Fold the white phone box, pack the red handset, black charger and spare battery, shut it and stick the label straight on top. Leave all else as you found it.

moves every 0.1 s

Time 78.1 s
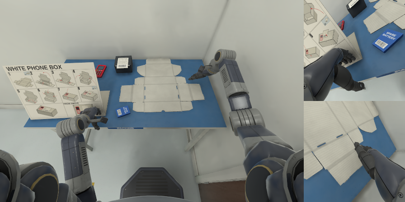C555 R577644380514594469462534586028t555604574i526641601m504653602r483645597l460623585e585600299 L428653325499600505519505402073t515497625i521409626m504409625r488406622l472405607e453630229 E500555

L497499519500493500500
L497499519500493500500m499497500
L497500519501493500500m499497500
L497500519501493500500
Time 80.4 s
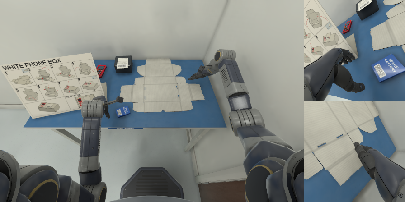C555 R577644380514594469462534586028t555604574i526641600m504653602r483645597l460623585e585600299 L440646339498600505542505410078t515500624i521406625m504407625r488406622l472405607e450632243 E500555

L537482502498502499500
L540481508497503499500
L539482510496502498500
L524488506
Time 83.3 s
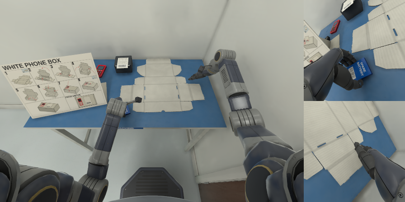C555 R577644379514594469462534586029t555604574i526641600m504653602r483645597l460623585e585600298 L458656343500600500543500410055t515489625i521420625m504419625r488418622l472417609e449632247 E500555

Lt500496500i500505500m500505500r500505500
Lt499500500i500501500m501500500r500506500l500505500
Lt500484498i500507499m500503499
Lt502468493i500514497m500507498
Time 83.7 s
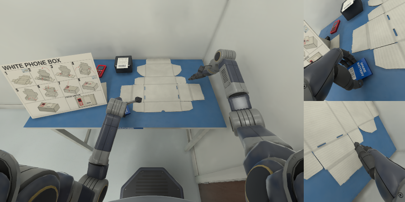C555 R577644379514594469462534586029t555604574i526641600m504653602r483645597l460623585e585600298 L458656343500600500543500410052t515488624i521422625m504420625r488422622l472422609e449632247 E500555

Lt503457488i499521496m500511498r500505499
L500499499m500511498
L500497499t502459487i499524495m500514497r500506499l500503500
L499490499i500525494
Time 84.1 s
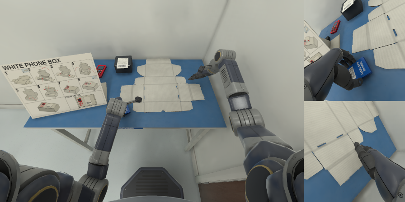C555 R577644379514594469462534586029t555604574i526641600m504653602r483645597l460623585e585600298 L458655343500600500543500410050t516485624i520420625m503420626r487424621l472424609e449632248 E500555

L499482500i500526494m501515496
L499478500
L500480499
L500487499
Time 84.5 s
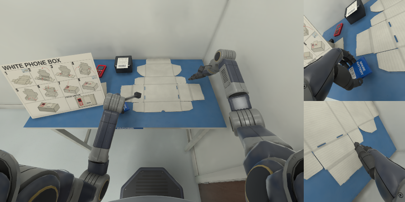C555 R577644379514594469462534586029t555604574i526642600m504653602r483645597l460623585e585600298 L458647343500600500543500410050t516485624i520420625m504420626r487424621l472426609e450632251 E500555

hold
hold
hold
L495498520500499500500
L491495541t501460487
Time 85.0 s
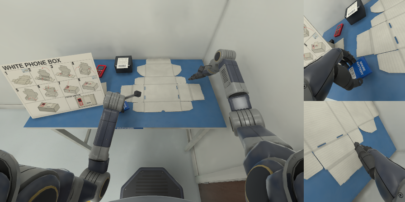C555 R577644380514594469462534586029t555604574i526642600m504653602r483645597l460623585e585600299 L457646347500600500543500410050t516485624i520420625m504420626r487424621l472426609e450631255 E500555

L489494549500499500500
Ri500501499 L489494549501498500500
L488494547
Ri500502497 L486496546501499500500
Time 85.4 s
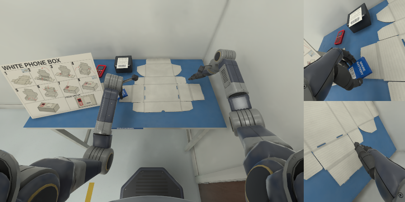C555 R577644379514594469462534586029t555604574i526642599m504653602r483645597l460623585e585600298 L452644368500600500545500411050t516485624i520421625m504420626r487424621l472426609e452626274 E500555

Ri500501498 L484499546
L481501545501499500500
Ri500500499 L478504544
Ri500501499 L477506543501499500500t500460487
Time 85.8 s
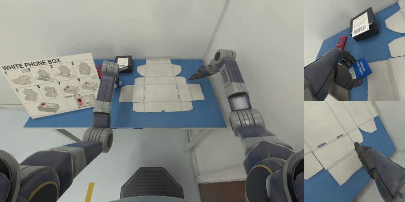C555 R577644379514594469462534586028t555604574i526640601m504653602r483645597l460623585e585601298 L444645388500600499546500411050t516485624i520421625m504420626r487424621l472426609e450617289 E500555

Ri500501499 L476507541501498500500
L478508537
Ri501502498 L484511525
Ri501502497 L491514513
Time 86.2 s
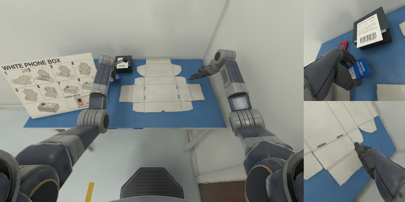C555 R577644379515594469462534586029t555604574i526641600m504653602r483645597l460623585e585601298 L436649403500600499547499412050t515485624i520421625m504420626r487424621l472426609e448605301 E500555

L496517504
Ri500501499 L499517500t501469492i500520496m500512497r500503500
Ri500501499 L500510499t500489499i500507500m500504500r500501500
Ri500501499 Lt500501500i500499500m500499500r500499500l500499500
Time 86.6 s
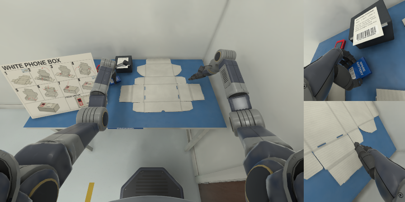C555 R577644379514594469462534586029t555604574i527642599m504653602r483645597l460623585e585601298 L435655405500600500547500412050t515486624i520421625m504420626r487424621l472426609e447604302 E500555

Ri500501498 L499501498t500502500i500498500m500498500r500497500l500497500
L499501498t500502500i500496500m500497500r500496500l500496500
Lt500503500i500496500m500496500r500494500l500495500
Ri500501499 Lt500511500i500490500m500490500r500489501l500487500
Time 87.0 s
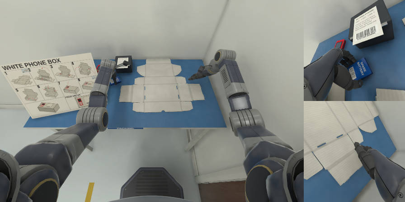C555 R577644379514594469462534586028t555604574i527640601m504653602r483645597l460623585e585601298 L435656405500600500547500412057t515489624i520417626m504417626r487420621l472422609e447605302 E500555

Ri500501499 Lt500508500i500494500m500494500r500489500
Lt500505500i500497500m500498500r500494500
Ri500502498 Lt500499500l501498499
Ri500502497 Lm500501499
Ri500501498
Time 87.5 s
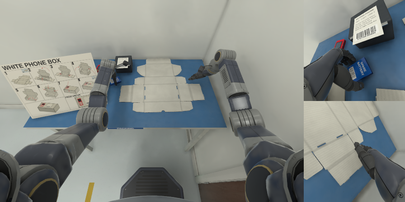C555 R577644379514594469462534586029t555604574i527642599m504653602r483645597l460623585e585601298 L435656405500600500547500412069t515496624i520411626m504412626r487411621l473412609e447605302 E500555

Ll499497499
Ri500500499
Ri500501499
Ri500501499
Ri500504495
hold
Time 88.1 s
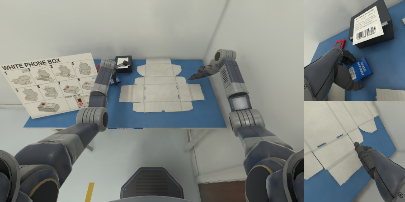C555 R577644379514594469462534586028t555604574i526640601m504653602r483645597l460623585e585601298 L435656405500600500547500412069t515495624i520411626m504412625r487411621l473412609e447605302 E500555

L501498498
hold
Ri501503496
hold
L499499499
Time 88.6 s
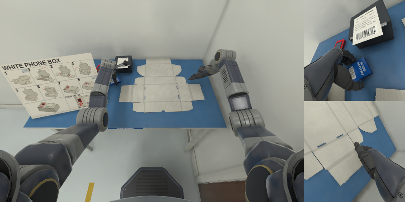C555 R577644379514594469462534586028t555604574i527641601m504653602r483645597l460623585e585601298 L435655405500600500547500412069t515495624i520411626m504412625r487411621l473412609e447605302 E500555

L500492498
L501478496
L504473492499502500500
L506477489497506499500
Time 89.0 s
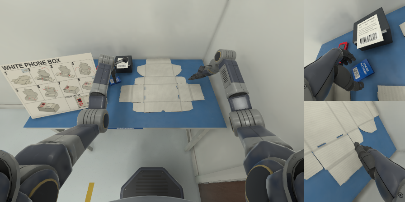C555 R577644379514594469462534586028t555604574i527641601m504653602r483645597l460623585e585601298 L436647403500600499545499411069t515495624i520411626m504412625r487411621l473412609e447606301 E500555

L509485485495510499500
L510491483494514500500
L512496481493516500500
L512498480493516499500
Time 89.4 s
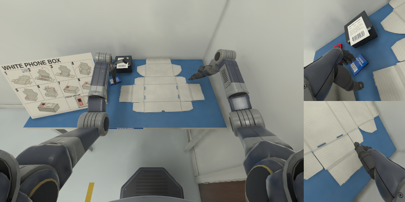C555 R577644379514594469462534586028t555604574i527641601m504653602r483645597l460623585e585601298 L441644395499600490525491404069t515495624i520411626m504412625r487411621l473412609e447608299 E500555

L513499479493516499500
L513499479493517499500
L513498480492517499500
L512498480492516499500
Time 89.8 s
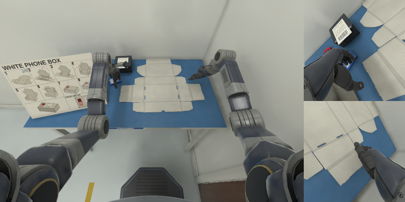C555 R577644379514594469462534586028t555604574i527641601m504653602r483645597l460623585e585601298 L447643386497598480500480402069t515495624i520411626m504412625r487411621l473412609e447610297 E500555

L513498480493516499500
L513499479493517499500
L513499479492517500500
L513498479492516500500
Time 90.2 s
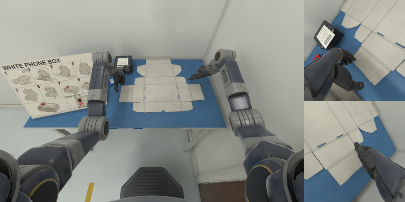C555 R577644379514594469462534586028t555604574i527641601m504653602r483645597l460623585e585601298 L452643378491596472479471407069t515495624i520411626m504412625r487411621l473412609e447611296 E500555

L511498484494512499500
L505499492497506499500
hold
hold
hold
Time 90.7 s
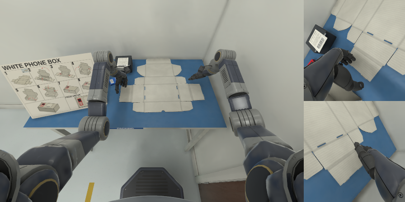C555 R577644379514594469462534586028t555604574i527641600m504653602r483645597l460623585e585601298 L455643374489594468468466412069t515495624i520411626m504412625r487411621l473412609e448611296 E500555

hold
Lt505497501i501497499
Lt531480499i502486497m500489501r500496500l499497499
Lt553455487i504466488m500468498r499486499l497491496
Lt551433468i505455479m501447486r497464492l493483492
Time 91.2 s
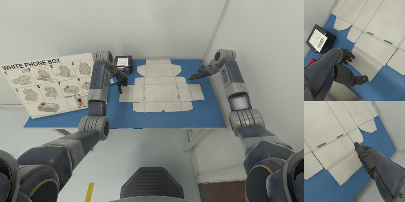C555 R577644379514594469462534586028t555604574i527641600m504653602r483645597l460623585e585601298 L455643374489594468468466412065t544478624i522396622m504399626r487406621l472410609e448611296 E500555

Lt519424454i504466480m501454482r496457484l489472482
Lt490440460i502482486m501472484r496465482l490474481
Li501494494m500489491r498483488l493480482
Lt488488492i501493493m500492493r499490491l496488487
